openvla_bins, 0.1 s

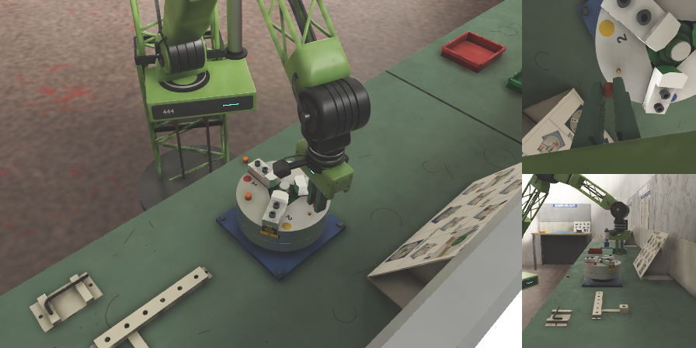R 107 65 902, -3 70 72, -51 -63 59, 13. Base. Camera 838, 2 -70 -72

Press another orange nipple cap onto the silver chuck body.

128 128 128 128 128 128 0 128 128 128
